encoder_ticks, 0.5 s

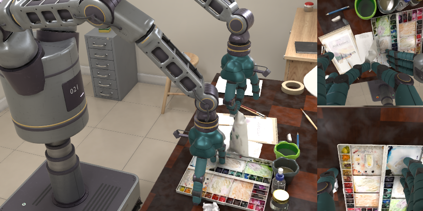R joints 0 73 -6 69 -22 39 -74, 811 -157 25, 0 1 -100, 0 100 1, 202, tips 0 -120 232, 37 117 235, 0 117 235, -37 117 235. L joints -17 68 -20 59 -1 56 87, 868 67 215, 0 0 -100, -21 -98 0, 0, tips 0 18 232, 37 -124 232, 0 -10 235, -37 -124 232. Torso joints 207. Camera 1090 -1214 1017, -34 78 -52, 93 36 -5
2044,2879,1980,2833,1798,2497,1203,202,0,-120,232,37,117,235,0,117,235,-37,117,235,1852,2823,1817,2725,2033,2690,3042,0,0,18,232,37,-124,232,0,-10,235,-37,-124,232,207

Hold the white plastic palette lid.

2039,2885,1974,2830,1796,2496,1210,202,0,-119,232,37,116,235,0,118,235,-37,118,235,1851,2815,1816,2720,2032,2704,3039,0,0,9,228,37,-124,232,0,5,228,-37,-125,232,206
